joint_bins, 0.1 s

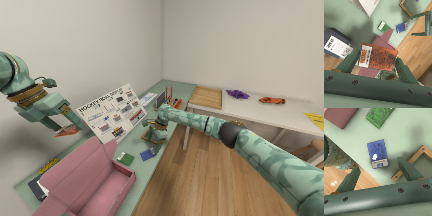R joints 76 21 -77 67 116 -90 -37, 553 -66 72, -10 37 -92, 97 26 0, 89. L joints 94 48 -63 98 142 -125 80, 501 222 318, 5 -26 -97, -28 -93 23, 83. Torso joints 323. Base. Camera 158 -21 578, 81 -20 -55, -24 -97 0

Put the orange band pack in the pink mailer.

128 128 128 128 128 128 128 206 141 125 120 136 134 132 154 185 128 128 128 128
